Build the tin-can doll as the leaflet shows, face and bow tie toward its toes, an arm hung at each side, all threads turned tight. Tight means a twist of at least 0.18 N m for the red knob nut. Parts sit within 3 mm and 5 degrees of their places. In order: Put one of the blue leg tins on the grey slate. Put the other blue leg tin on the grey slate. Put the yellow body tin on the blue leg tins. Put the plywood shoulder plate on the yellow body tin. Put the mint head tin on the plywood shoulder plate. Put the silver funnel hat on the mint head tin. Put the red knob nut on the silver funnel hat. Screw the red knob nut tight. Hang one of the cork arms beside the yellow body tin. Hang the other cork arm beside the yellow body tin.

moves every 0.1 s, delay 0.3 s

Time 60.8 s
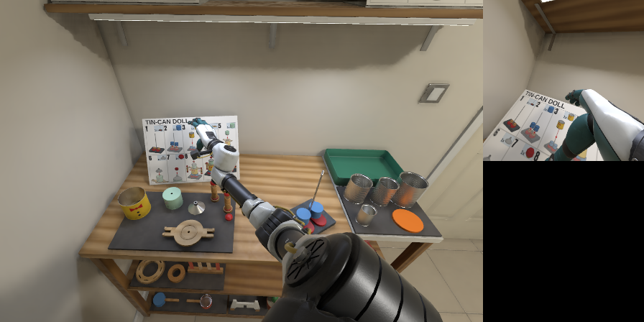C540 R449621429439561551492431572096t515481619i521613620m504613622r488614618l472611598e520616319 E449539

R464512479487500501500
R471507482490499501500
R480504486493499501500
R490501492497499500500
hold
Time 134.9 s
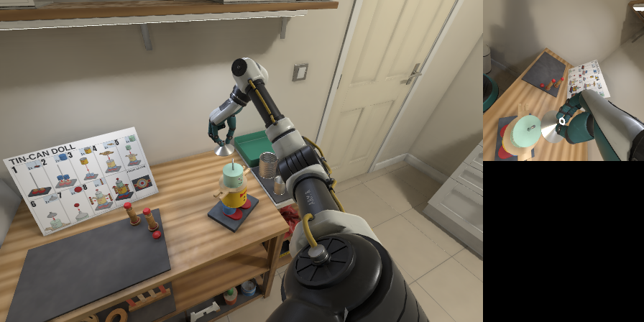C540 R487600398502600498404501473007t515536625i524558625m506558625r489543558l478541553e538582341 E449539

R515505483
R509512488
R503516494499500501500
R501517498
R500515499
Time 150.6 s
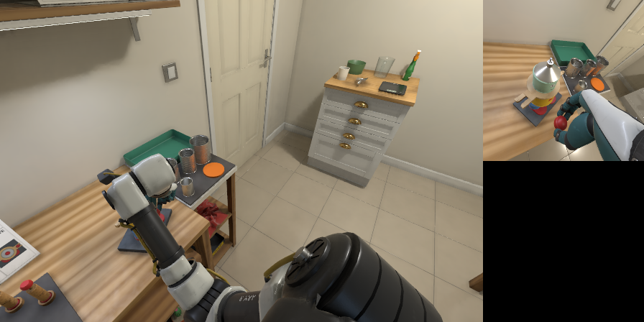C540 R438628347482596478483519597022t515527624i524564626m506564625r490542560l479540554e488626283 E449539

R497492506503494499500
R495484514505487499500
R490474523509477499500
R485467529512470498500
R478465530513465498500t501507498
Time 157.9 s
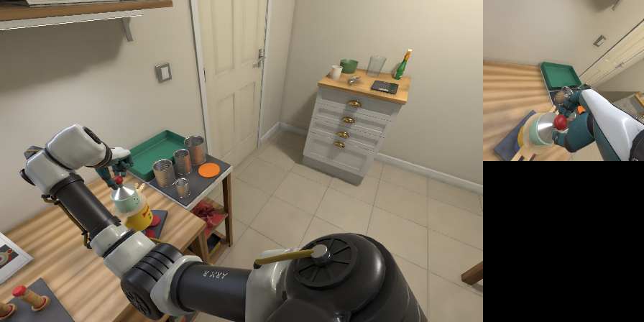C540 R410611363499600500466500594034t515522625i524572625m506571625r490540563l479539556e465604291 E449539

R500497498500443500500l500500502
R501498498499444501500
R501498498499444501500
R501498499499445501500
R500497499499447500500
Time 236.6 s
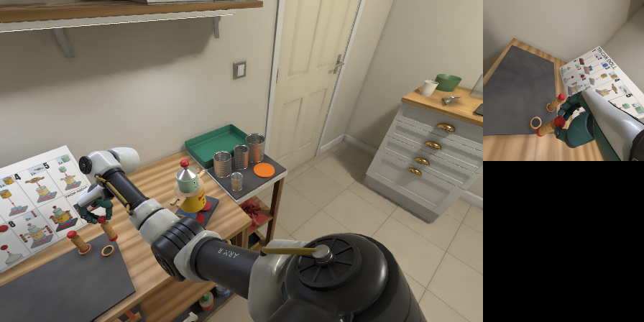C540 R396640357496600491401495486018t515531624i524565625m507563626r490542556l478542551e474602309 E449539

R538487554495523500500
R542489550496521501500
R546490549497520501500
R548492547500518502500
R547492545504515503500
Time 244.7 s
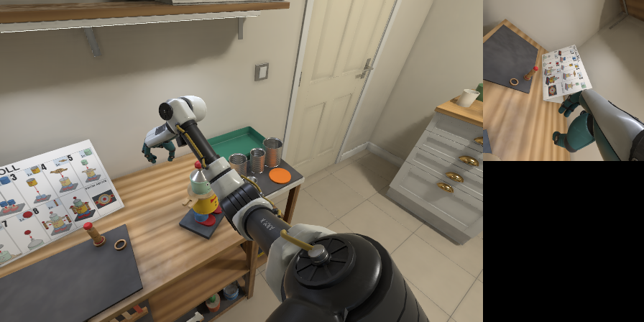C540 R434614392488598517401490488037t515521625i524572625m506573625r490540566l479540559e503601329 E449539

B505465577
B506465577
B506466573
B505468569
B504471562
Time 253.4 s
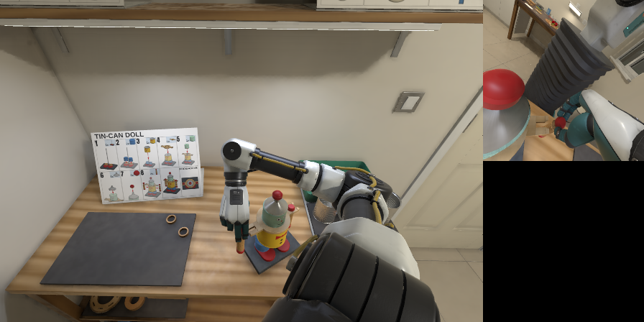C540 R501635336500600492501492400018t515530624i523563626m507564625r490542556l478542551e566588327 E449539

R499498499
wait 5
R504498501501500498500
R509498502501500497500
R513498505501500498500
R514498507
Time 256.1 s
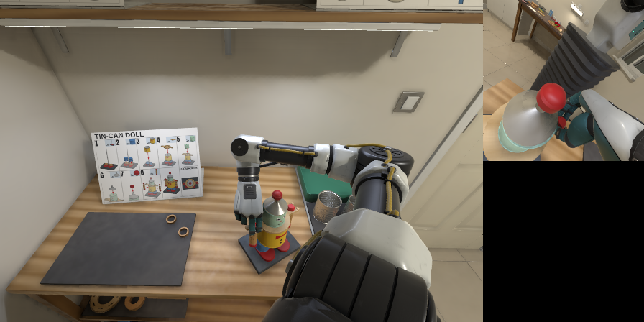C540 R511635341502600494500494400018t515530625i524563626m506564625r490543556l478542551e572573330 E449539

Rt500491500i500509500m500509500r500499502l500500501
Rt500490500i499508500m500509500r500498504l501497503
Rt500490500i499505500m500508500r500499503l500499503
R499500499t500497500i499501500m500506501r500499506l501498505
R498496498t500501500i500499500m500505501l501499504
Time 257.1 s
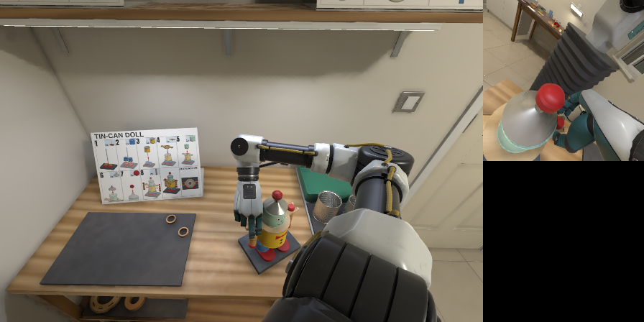C540 R510633341502600493500493400038t515521624i524571626m506576625r490540564l479539558e572569331 E449539

R490491494
R495495497m500499500
hold
R499499499
hold
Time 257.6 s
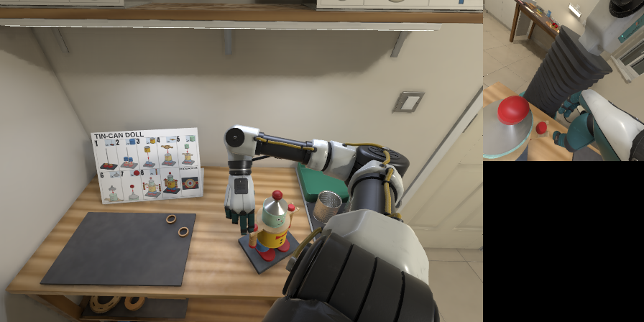C540 R505626337503600494500494400035t515522624i524571626m506572625r490540566l479539560e570574331 E449539

hold
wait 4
R496496491
R493493482
R489489470
R487487463
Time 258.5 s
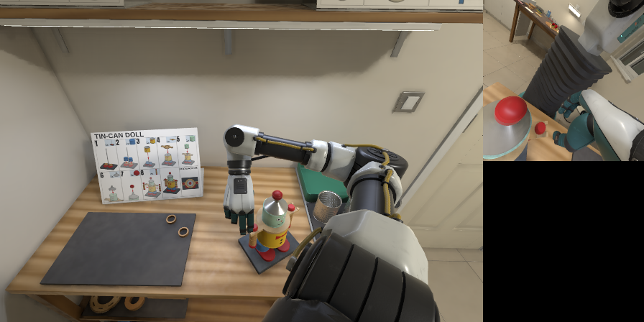C540 R504626336502600493500493400034t515522624i524571626m506571625r490540566l479539560e570574331 E449539

R486487460
R487488463
R489490471
R492493481
R495496491
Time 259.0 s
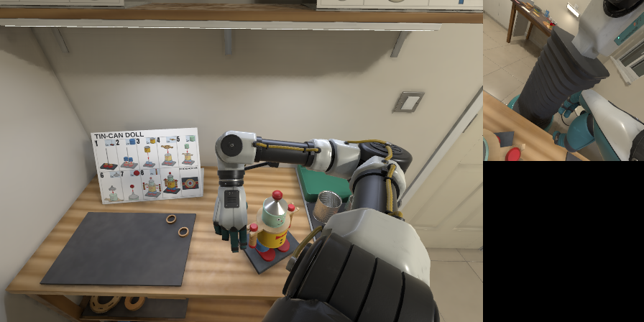C540 R499620320503600494501494400034t515522624i524571626m506571625r490540566l479539560e570571332 E449539

hold
hold
R499499499
hold
hold
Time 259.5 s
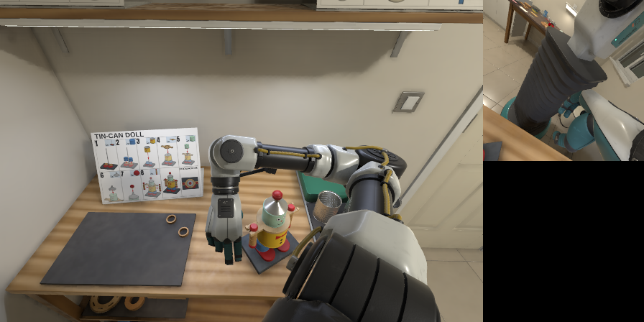C540 R497619315502600494500494400034t515522624i524571626m506571625r490540566l479539560e569574331 E449539

hold
hold
hold
hold
hold
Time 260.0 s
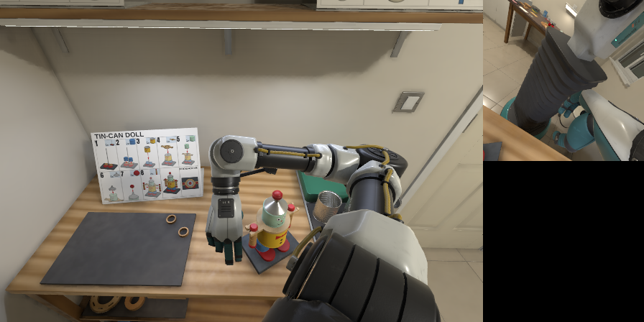C540 R497619315502600493500493400034t515522624i524571626m506571625r490540566l479539560e569574332 E449539

hold
hold
hold
hold
hold
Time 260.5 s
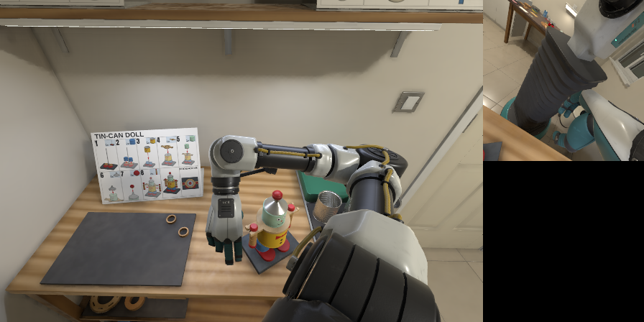C540 R497619315502600493500493400034t515522624i524571626m506571625r490540566l479539560e569574332 E449539

done
